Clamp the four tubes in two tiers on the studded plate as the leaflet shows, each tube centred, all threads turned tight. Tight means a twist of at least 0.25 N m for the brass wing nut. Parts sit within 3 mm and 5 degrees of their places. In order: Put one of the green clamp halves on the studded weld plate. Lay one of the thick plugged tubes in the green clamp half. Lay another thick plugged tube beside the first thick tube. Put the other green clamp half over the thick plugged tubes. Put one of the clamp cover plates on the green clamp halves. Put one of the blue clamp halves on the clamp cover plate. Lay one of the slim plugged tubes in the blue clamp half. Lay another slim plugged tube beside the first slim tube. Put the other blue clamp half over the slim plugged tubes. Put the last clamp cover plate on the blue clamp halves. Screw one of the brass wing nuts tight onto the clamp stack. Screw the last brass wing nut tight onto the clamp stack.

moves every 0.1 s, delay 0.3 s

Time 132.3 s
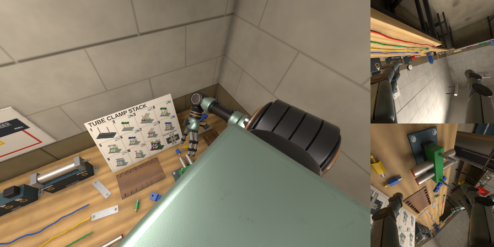C555 R504671338474570434532442425123t500428647i512568648m488568648e569614316 L370674182405529490500470405126t500575645i512426647m488426647e471612139 E453554

R499499503498506494500t500513500i500488500m500489500
R497499506496512489500m500489500
R494499510494518483500t500511500i500489500m500489500
R492500512492522479500t500507500i500490500m500489500
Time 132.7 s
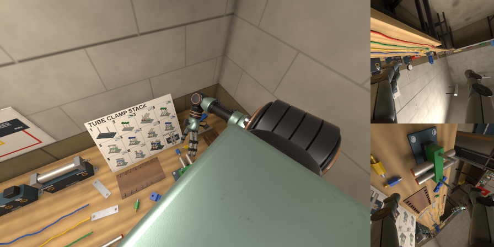C555 R503671338474571434530441425126t500428645i512571647m488571647e569615317 L370673182405529490500470405126t500575645i512426647m488426647e470612139 E453554

R492499513491525477500t500505500i500490500m500489500
R492499513491526476500t500505500i500490500m500489500
R492499514491526476500t500506500i500490500m500489500
R492500514490526475500t500507500i500489497m500489496
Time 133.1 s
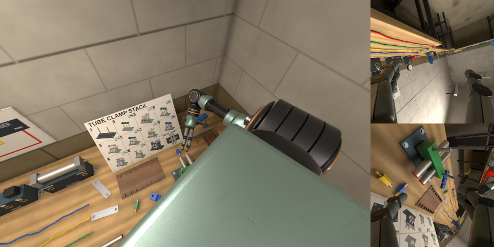C555 R501671342474571434495431428098t500441646i512557647m488557647e564615318 L370673182405529490500470405126t500575645i512426647m488426647e470612139 E453554

R493499513491526476500t500508500i500489493m500489491
R492499513491525476500t500508499i500488487m500488485
R493499513491524477500t500508496i500489486m500489487
R493499512492523478500t500509492i500497493m500497493
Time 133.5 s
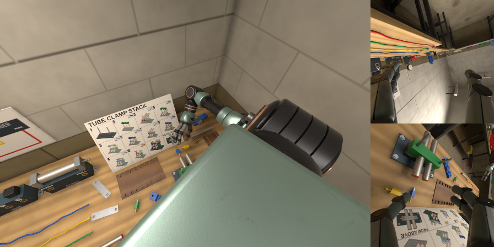C555 R498672348474570434447432449078t500448646i512544646m488543645e557616322 L370673182405529490500470405126t500575645i512426647m488426647e471612139 E453554

R495499510494519482500t500509490i500497495m500497497
R496499506495514487500t500512488i500501500m500502500
R498499503497508493500t500510497i500497498m500497498
Rt500498502m500499499
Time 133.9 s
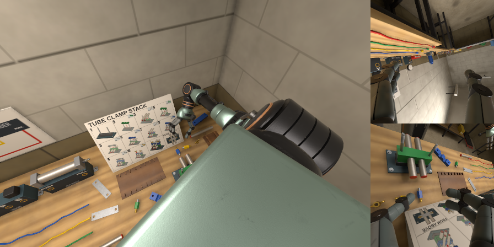C555 R495671353474571434416450480056t500459641i512533633m488532632e551615325 L370674181405529490500470405126t500575645i512426647m488426647e471612139 E453554

Rt500498499
Rt500500494
Rt500503494
Rt500505499i500495499m500495499 B499505500
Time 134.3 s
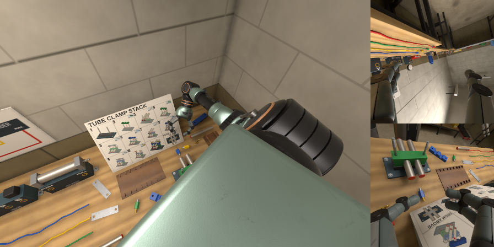C555 R494671355474570434410458490047t500466636i512530631m488530630e548614326 L370674181405529490500470405126t500575645i512426647m488426647e471612139 E453554

Rt500501500i500499500m500500501 B497513500
Rt500502499i500497499m500497499 B495524500
Rt500499499i500502501m500502501 B493534500
Ri500502500 B492544500
